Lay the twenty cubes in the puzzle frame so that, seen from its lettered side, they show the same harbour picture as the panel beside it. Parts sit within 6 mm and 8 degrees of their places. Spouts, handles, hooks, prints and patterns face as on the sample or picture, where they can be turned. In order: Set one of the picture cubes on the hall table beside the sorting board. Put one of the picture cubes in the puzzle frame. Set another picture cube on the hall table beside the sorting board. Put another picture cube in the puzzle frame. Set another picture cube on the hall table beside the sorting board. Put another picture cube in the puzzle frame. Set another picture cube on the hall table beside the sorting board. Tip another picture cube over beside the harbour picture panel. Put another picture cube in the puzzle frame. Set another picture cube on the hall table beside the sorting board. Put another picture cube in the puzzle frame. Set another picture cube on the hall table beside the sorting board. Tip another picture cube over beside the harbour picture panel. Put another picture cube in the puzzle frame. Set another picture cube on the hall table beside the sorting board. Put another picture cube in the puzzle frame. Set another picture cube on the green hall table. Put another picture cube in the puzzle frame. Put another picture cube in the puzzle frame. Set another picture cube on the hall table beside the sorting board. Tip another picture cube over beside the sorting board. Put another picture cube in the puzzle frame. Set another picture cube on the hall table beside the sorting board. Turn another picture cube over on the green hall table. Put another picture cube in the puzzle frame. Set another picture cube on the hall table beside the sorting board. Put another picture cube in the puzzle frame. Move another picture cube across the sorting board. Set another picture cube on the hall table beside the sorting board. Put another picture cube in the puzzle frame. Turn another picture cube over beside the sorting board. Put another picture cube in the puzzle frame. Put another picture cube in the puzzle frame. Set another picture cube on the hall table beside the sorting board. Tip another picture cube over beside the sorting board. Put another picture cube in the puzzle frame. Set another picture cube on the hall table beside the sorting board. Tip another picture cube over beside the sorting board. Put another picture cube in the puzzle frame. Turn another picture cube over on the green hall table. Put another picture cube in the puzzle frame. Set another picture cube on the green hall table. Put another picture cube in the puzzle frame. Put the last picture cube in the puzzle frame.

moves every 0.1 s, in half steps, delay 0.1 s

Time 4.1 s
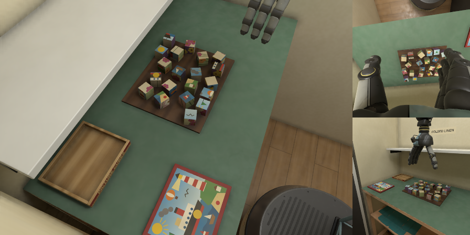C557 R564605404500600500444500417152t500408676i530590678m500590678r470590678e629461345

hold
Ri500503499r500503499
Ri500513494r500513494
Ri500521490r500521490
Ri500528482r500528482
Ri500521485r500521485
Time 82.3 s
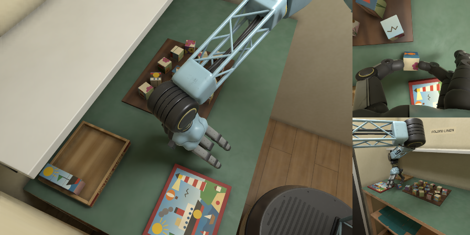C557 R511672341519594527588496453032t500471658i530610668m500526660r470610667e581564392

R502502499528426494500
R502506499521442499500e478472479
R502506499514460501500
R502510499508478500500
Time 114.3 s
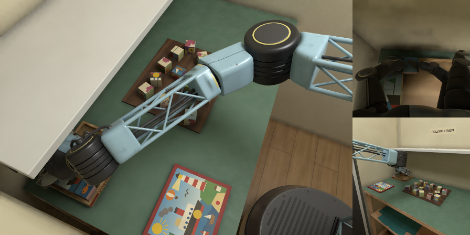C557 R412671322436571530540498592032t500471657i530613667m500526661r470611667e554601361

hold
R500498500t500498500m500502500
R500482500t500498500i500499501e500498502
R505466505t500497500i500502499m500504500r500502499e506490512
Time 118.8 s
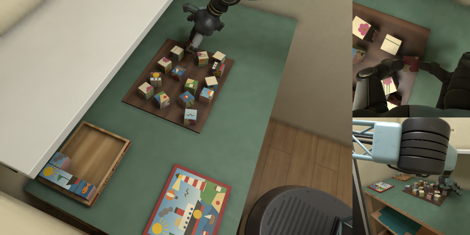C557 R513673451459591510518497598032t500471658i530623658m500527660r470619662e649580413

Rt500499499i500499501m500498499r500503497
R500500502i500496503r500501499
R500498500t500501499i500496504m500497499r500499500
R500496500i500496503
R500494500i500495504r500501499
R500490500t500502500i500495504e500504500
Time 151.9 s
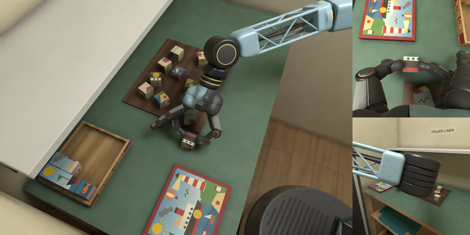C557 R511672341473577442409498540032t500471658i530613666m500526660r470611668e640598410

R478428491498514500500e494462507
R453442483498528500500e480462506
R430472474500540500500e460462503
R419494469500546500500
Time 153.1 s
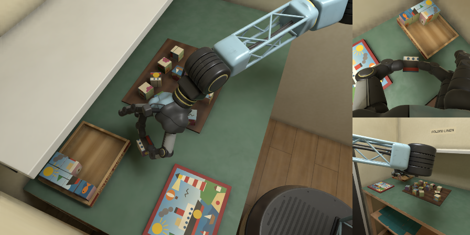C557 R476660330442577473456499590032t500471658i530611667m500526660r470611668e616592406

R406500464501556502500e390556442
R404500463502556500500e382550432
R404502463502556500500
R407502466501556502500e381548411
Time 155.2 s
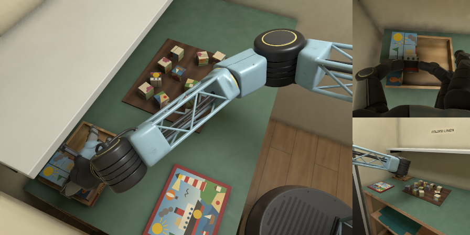C557 R432668314442577527540498592032t500471658i530611667m500526660r470611668e563611368

R494518499
R495508497
hold
R496502499
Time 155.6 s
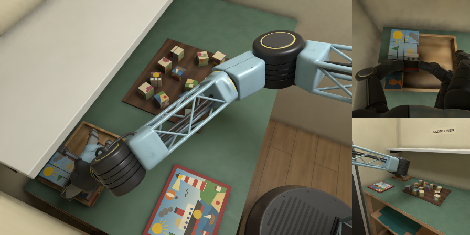C557 R431671314442577527540498592032t500471657i530611667m500527660r470611668e562611367

hold
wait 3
R499502498m500497499r500505497
Rt500501500m500499500r500502499
Rt500499500m500501500r500499500
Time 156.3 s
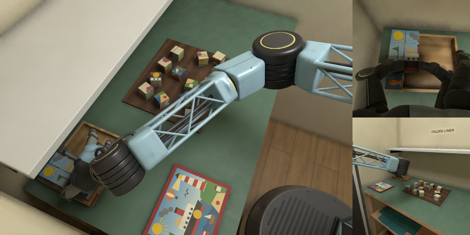C557 R431671314442577527540498592032t500471657i530611667m500527660r470611668e562611367

Rr500498501
R500498500t500498500m500501500r500497502
R500484500t500497501m500502500r500501500
R506468499500500498500t500496501m500503500
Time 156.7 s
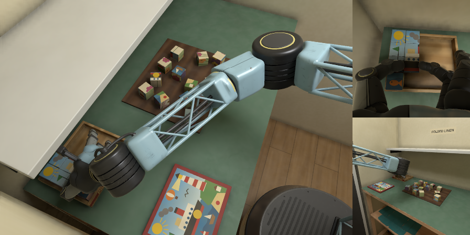C557 R431671314442577527540498592033t500471656i530611667m500528660r470611668e562611366

R538456496496492489500i500507496r500507495
R574458492491484477500i500510493r500509493e529474544
R606470494487476466500i500511492e543478553
R624488490489472460500t500499501i500506494r500506494e546480552
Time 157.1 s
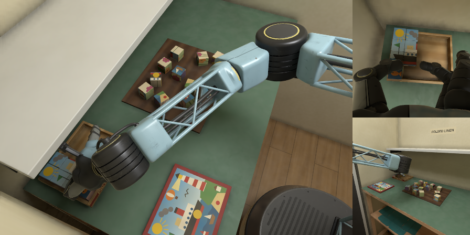C557 R438664313446581522535498593039t500468657i530617663m500530660r470616665e564606371

R631496485490470457500r500505495e544480547
R633498486490470455500i500505496r500505496e535480537
R630496487492468453500i500503497r500503497e528478531
R629498493497464452500i500503497e523478526
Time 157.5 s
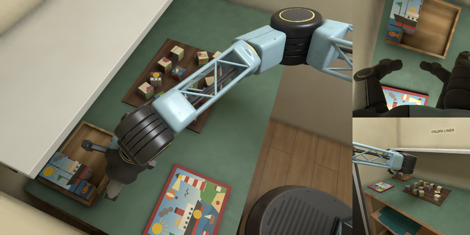C557 R463663310466594508516497599040t500467658i530619662m500531660r470619662e573603381

R620498515502450455500i500505496r500505496e528470531
R605496541505434460500i500503497r500505496e533464534
R581496566505426468500i500503497e538460538
R560498576505422477500i500505496r500505496e539460536
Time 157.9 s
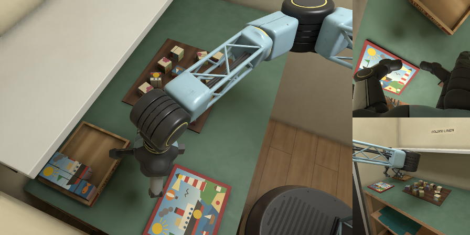C557 R487662313492600503482496598040t500467658i530620661m500531660r470620661e580598388

R542498586508422483500i500503497e541456536
R534496592509422488500i500503497e543458535
R528494593508424492500i500505496e548462534
R522496591508424494500i500503497e548464532
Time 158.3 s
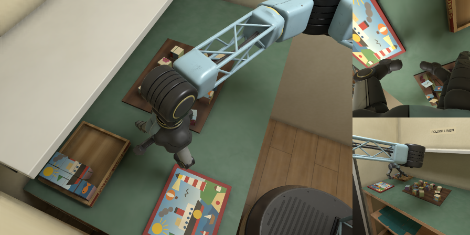C557 R497661329502600506433496574040t500467658i530619662m500531660r470623658e588589395

R520496593507424496500i500503497e550466530
R522498591509424496500i500505496e558466532
R522496591509426498500i500505496e561464531
R522496589508426500500e565462529
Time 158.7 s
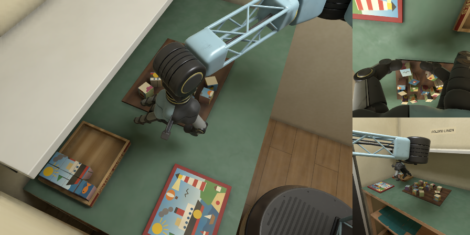C557 R502661348500599512405497530040t500467658i530617663m500531660r470623658e599583402

R522494591508426502500i500505496e575470530
R522496589508426502500i500503497e580472529
R522498589508428502500e579478524
R521508587508430502500i500503497e576488520
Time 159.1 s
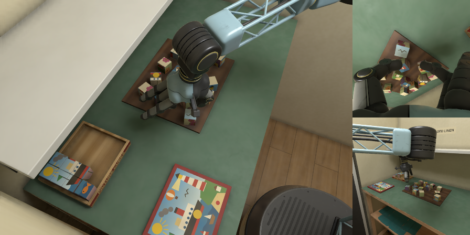C557 R506660366492599515402496478040t500467658i530623659m500531660r470623658e614576408

R520520583507434504500e578494518
R514538557505454503500e549514509
R504544526
R500532502500496500500
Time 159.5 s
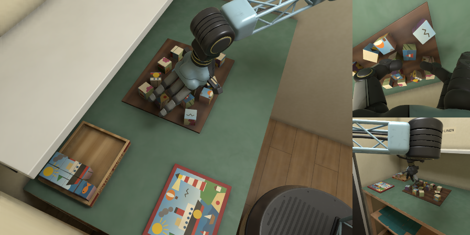C557 R509664382484598514421496439040t500467658i530622659m500531660r470623658e627575411

R501516496500500500500
hold
hold
hold
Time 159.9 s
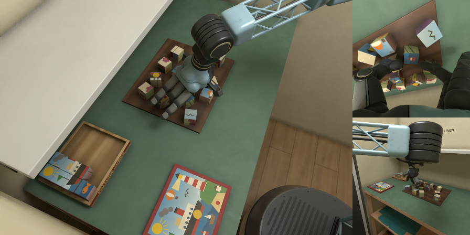C557 R509668382484598514422496437040t500467658i530622659m500531660r470623658e628577411

hold
hold
R499508498
R499518496
R499524498
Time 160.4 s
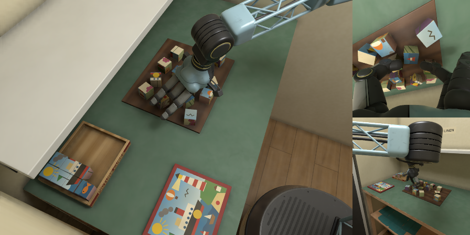C557 R509668382484598514422496438040t500467658i530622659m500531660r470623658e628578411

R500522500t500502500i500503498m500498500e499518498
R500514500t500506500m500495500
R500508500
Rm500495500
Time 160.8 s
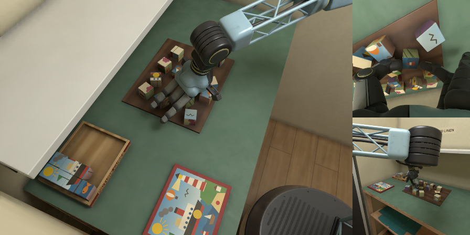C557 R509673382484598514422496438037t500469658i530623658m500529660r470623658e627580410

Rt500499500m500499500
Rt500500499i500496503m500497499r500499501
R500500500i500493506r500497503
R500498500t500501499i500493506m500496499r500496504
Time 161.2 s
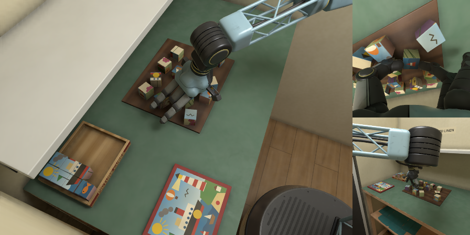C557 R509673382484598514422496438033t500470658i530623658m500527660r470623659e627580410

R500496500i500494505r500496504
R500496500i500493505
R500492500t500502500i500494505r500498502
R500478500i500495503r500498502
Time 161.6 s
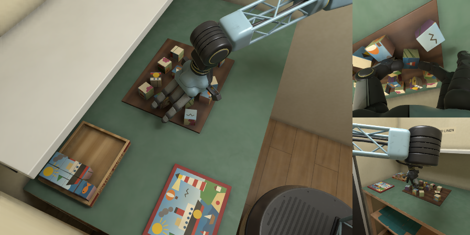C557 R509672382484598514422496438032t500470658i530615665m500526660r470618663e627580410

R503460497500498500500i500497502r500497502e505478503
R512438482500488500500i500499500m500497499r500499501e517464506
R524428460500474500500i500499500e521460505
R542446426500454500500e531464507
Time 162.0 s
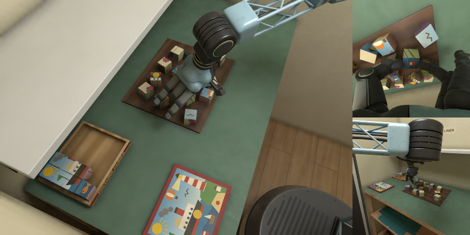C557 R510663379483598513425495434032t500471658i530611667m500526660r470613667e628576411

R559480397500438500500e536482504
R569504380500428500500e534494504
R567502378500426500500e528488504
R570510377499426498500e516500502
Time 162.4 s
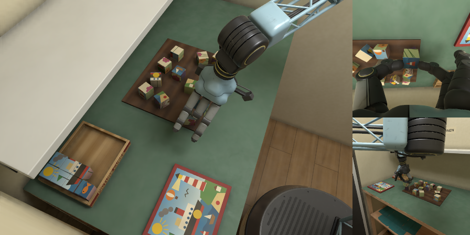C557 R522659359478597505460496408032t500471658i530610668m500526660r470616664e635570412

R566512382499428498500e506502499
R556536402499440498500e496514499
R541564428499456498500e488534497
R522572460498476500500e494542499
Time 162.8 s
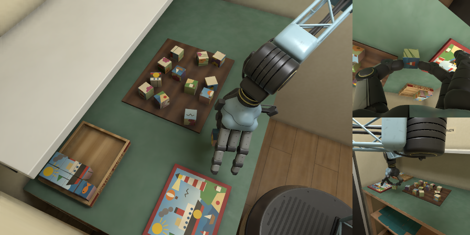C557 R534664338479598496504497400032t500471658i530610668m500526660r470616664e637571413

R508560483498490500500e495540497
R503538497
R498520500
hold
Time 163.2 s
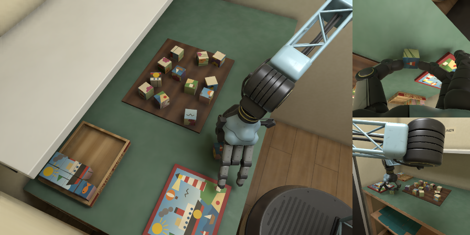C557 R536674334480598494511496401032t500471658i530610668m500526660r470616664e635578412

R500502500
hold
hold
R500500500
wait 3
R500502500m500498499
Rt500501500m500499500
Rt500499500m500501500
R500500500
R500486500500498500500t500498500m500502500
R500472500501492496500t500498500m500502500
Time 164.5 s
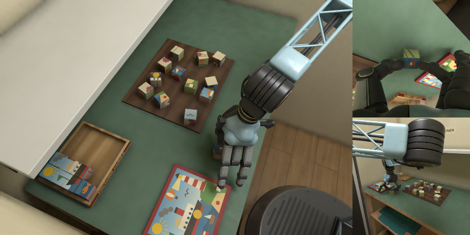C557 R536674334480598493511496401032t500470658i530610668m500526660r470616664e635578412

R498470501504472484500t500495500i500505497m500505500r500503498e460452497
R496480501508452473500t500499500i500509494m500501500r500505495e424442491
R494492501512436464500i500510493m500501500r500506495
R494496499519430463500i500509493r500505496e370438466
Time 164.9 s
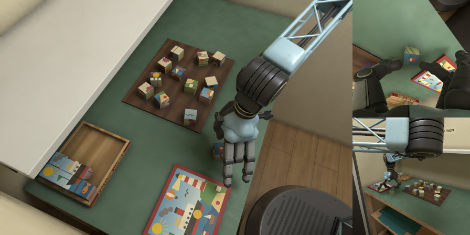C557 R536670334490599493528496404039t500467658i530614665m500530660r470617663e628570411

R494500499525426463500t500501500i500507495e366450459
R495500497529426466500i500505496r500505496
R497500497532426468500e365450438
R499502494537426474500e375454436
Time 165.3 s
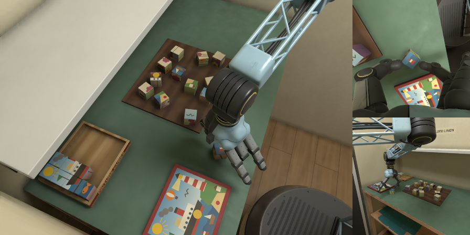C557 R536669335514599509570497429038t500468658i530624658m500529660r470622660e603559404

R501502496539426480500r500503497
R501500496542426485500e390460425
R503502495542430489500
R503502495540436495500e415476431
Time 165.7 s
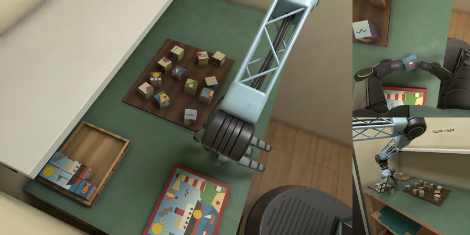C557 R536669335514590542596498472037t500468658i530624657m500529660r470623659e581550391

R502502499531448499500
R502500499522464501500
R502500500512482501500
hold
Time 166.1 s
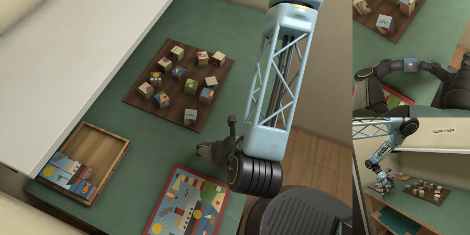C557 R536669335496578562600498508037t500468658i530624657m500529660r470622659e568545380

hold
R500500500500500500500
hold
hold
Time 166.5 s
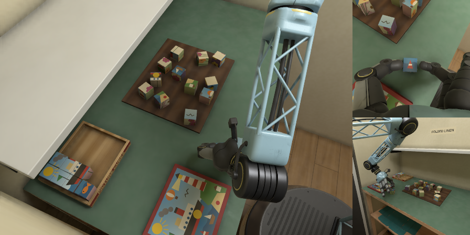C557 R536669335495577564599498511037t500468658i530624657m500529660r470622659e567545378

hold
R500510502500498500500e501512504
R501518502e499518504
R501524502500498498500e496520501
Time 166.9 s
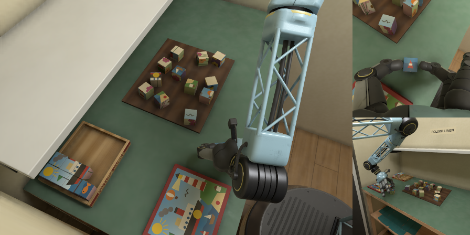C557 R536671335494577564599498512037t500468658i530624657m500529660r470622659e567546378

R500520500t500502500m500498500r500502498e494516499
R500514500t500505500m500495500
R500508500
Rt500501499i500499501m500499499
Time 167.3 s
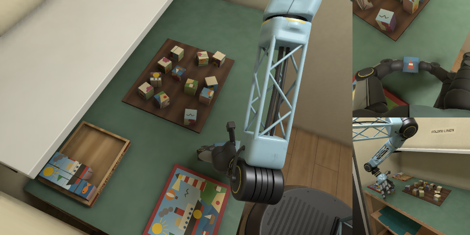C557 R536674335494577564599497512033t500471658i530624657m500527660r470621660e566549378

Ri500494505m500499499r500499500
Ri500493506r500498501
R502500500t500501500i500492506m500497499r500498502
R500498500i500493505
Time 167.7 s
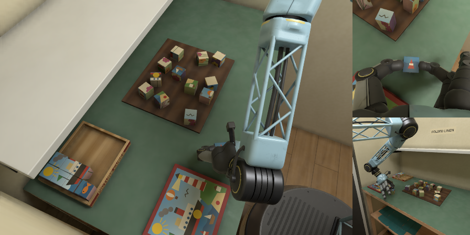C557 R536674335494577564599497512033t500471657i530620661m500527660r470617663e566550378

R500496500i500494504r500502499
R500494500t500502500i500495503
R500492500
R500480500i500498502
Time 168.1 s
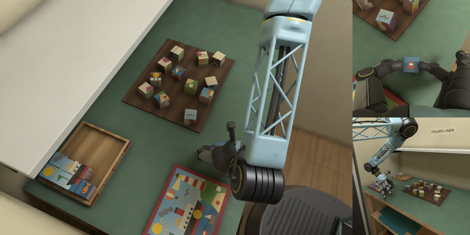C557 R536674335494577564599497512032t500471658i530612666m500526659r470617664e566549378

R498466500500498500500r500498501e510474502
R488440497500492500500e516452502
R473428492500484500500r500497502e517436498
R436442483500462500500t500502499r500496503e506438485
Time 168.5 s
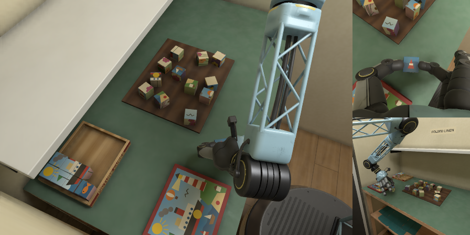C557 R534665335492577564599497516032t500471658i530611668m500526659r470615665e568544379

R403472473500442500500e495456478
R382492470500430502500e494468480
R378498470500428502500e499474487
R380500470500430502500e503478495
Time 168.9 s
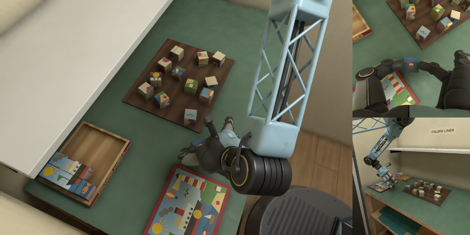C557 R518660330472577558588497547032t500471658i530611668m500526659r470611667e568533375

R377500472500434502500e505480497
R377500472500440502500e501486494
R375500471500448502500e494496492
R376500469498460501500e483506486
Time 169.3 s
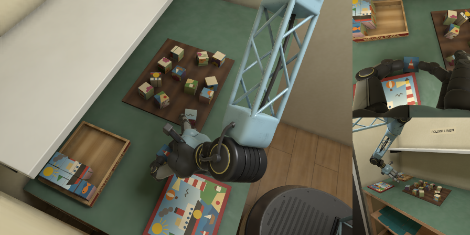C557 R490660323448577538556497583032t500471658i530611668m500526660r470611668e567529373

R374500469498470501500e470514477
R374500469498482501500e459516464
R374500467e449522453
R378500468e446528449
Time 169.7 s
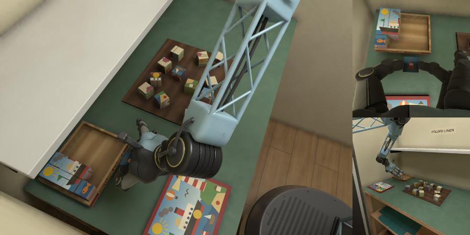C557 R468660318443577528541497591032t500471658i530611668m500526660r470611668e561531368

R390500470e445514436
R413500476e452494431
R441500482e462480434
R469500493
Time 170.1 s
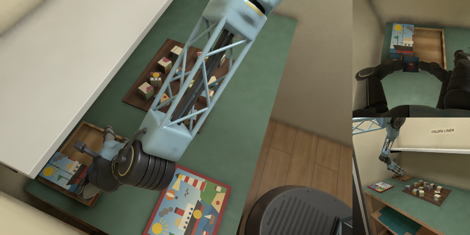C557 R445660311442577527540498592032t500471658i530611668m500526660r470611668e551533355

hold
hold
hold
R500500498
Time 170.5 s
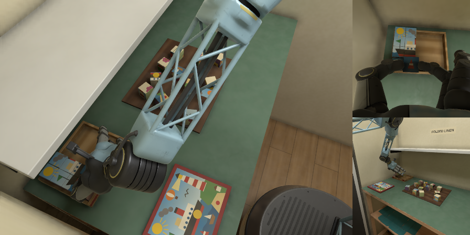C557 R442660311442577527540498592032t500471658i530611668m500526660r470611668e548531351

hold
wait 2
R500504502e497496493
R499510504e493492484
R499518504e490496481
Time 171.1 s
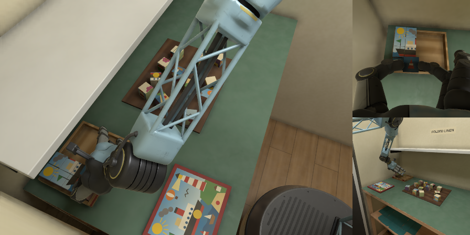C557 R442660311442577527540498592032t500471658i530611668m500526660r470611668e548531350

R500522502e488498479
R496524501e487502478
R492524500e485504476
R494524501e487504478
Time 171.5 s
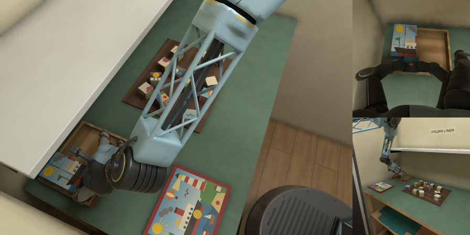C557 R442665311442577527540498592032t500471658i530611668m500526660r470611668e546531346

R498526500e487506478
R500522498
R500518498
R499512496
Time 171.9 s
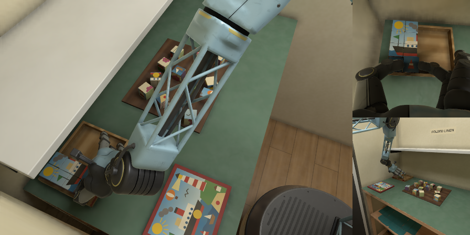C557 R441670311442577527540498592032t500471658i530611668m500526660r470611668e543532342

R497506495
hold
hold
hold
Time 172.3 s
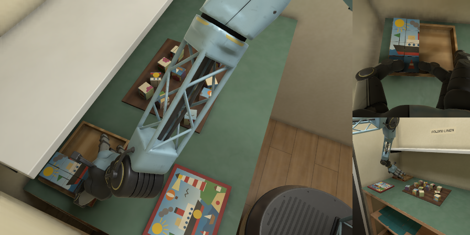C557 R440671311442577527540498592032t500472657i530611668m500527660r470611668e543533342

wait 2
Rt500501500m500498500
Rt500499500m500499500
Rm500501500
R500498500
R500484500t500498500m500502499
R505468503t500497500m500502500
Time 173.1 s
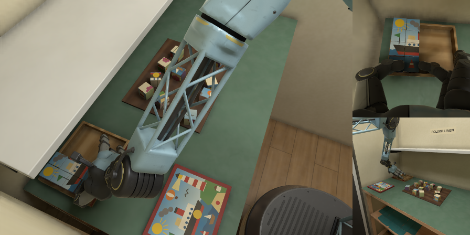C557 R440671310442577527540498592033t500471657i530611668m500528660r470611668e543533341

R528454523502514500500t500496501i500507495m500503500r500506495e519460508
R553454545501528502500i500510492r500510492e525458516
R577470565501542502500i500511491r500511491e525464518
R593486579503550505500i500508493r500509493e521476517
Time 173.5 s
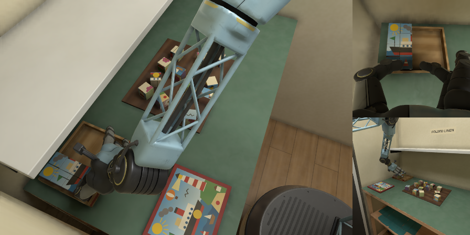C557 R445663315444576533548498588038t500468657i530616665m500530660r470615665e546526343

R601496585505554503500i500505496e516484518
R603498588505556503500i500503498e514490518
R601498587505556503500i500502499r500501499e514492518
R601500587506556501500e514496518
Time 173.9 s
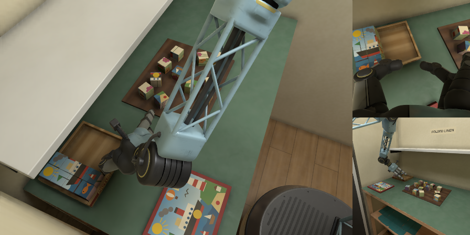C557 R465661331456574552575498566040t500467658i530624657m500531660r470624657e550522347

R600498589506556501500e516496520
R600496589506558501500i500501499e517498524
R600496589506558499500e516500526
R599498589506556499500e519502531
